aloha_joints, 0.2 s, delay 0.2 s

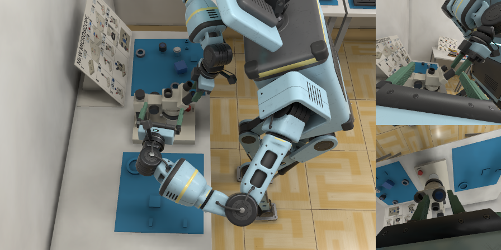R joints 142 -4 -97 113 -86 80 -64, 346 84 265, 32 -1 -95, 1 100 -1, 44. L joints 67 56 -37 101 -33 72 -75, 451 188 307, -17 -98 -8, -98 17 0, 110. Torso joints 411. Base. Camera 370 1084 1585, 0 -55 -84, -100 -1 1
[1.166, 0.976, -0.640, 1.759, -0.571, 1.255, -1.309, 1.00, 2.478, -0.065, -1.700, 1.966, -1.502, 1.402, -1.122, 0.40, 0.411, 0.000, 0.000, 0.000]

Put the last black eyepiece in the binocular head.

[1.167, 0.977, -0.640, 1.760, -0.571, 1.255, -1.308, 1.00, 2.474, 0.172, -1.667, 2.122, -1.405, 1.410, -1.212, 0.43, 0.411, 0.000, 0.000, 0.000]
